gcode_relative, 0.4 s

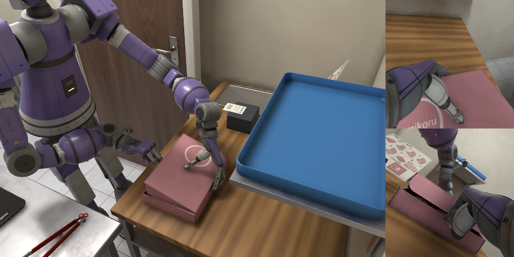R 373 39 57, 64 5 -77, 76 5 64, 0, tips 21 44 80, 18 46 124, 6 44 74, -10 40 66. L 536 47 68, -32 -60 -74, -90 -6 43, 96, tips 15 13 123, 21 -106 124, 4 -107 125, -13 -109 121. Base. Camera 893 -538 818, -43 66 -62, 86 51 -4

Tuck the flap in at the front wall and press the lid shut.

T1 G91 G1 X22.3 Y1.5 Z6.8 A-0.4 B3.3 C-0.4 S0.0
T1 M100 (index) -1.1 1.3 0.4
T2 G91 G1 X-0.9 Y-0.4 Z-1.1 A0.1 B-0.5 C0.0 S96.0
T2 M100 (middle) -0.6 1.2 0.3
T2 M100 (ring) -0.6 1.3 0.5
